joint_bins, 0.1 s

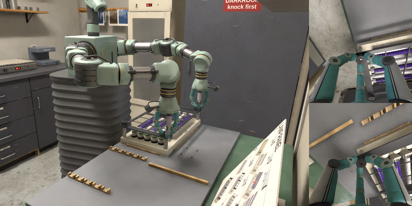R joints 86 57 -88 91 -127 107 71, 519 -378 963, 1 -1 -100, -32 95 -1, 19, tips 0 -17 146, 16 11 146, -15 7 146. L joints 96 -4 -111 46 -99 95 -70, 617 -16 965, 0 1 -100, 3 -100 -1, 20, tips 0 19 146, 14 -10 146, -15 -9 146. Torso joints 399. Base. Camera 675 -1228 1359, -23 93 -30, 97 24 2

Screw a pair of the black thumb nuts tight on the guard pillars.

123 128 135 128 123 132 170 8 128 128 128 128 128 128 128 128 128 128 127 127 126 130 129 82 9 128 128 128 128 128 128 128 128 128 128 128 128 128
